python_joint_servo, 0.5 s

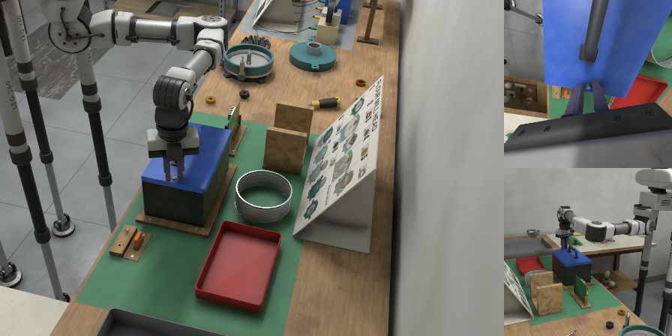R joints -32 90 84 112 88 96 152, 664 -183 155, 0 0 -100, 78 62 0, 17. Torso joints 640. Base. Camera 1191 -964 967, -30 71 -64, 90 44 7
arm.servo_j([-0.564, 1.564, 1.466, 1.950, 1.539, 1.667, 2.657])
arm.gripper.move(0.017)
torso.move(0.640)
base.move(0.000, 0.000, 0.000)

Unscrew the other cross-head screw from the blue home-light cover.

arm.gripper.move(0.000)
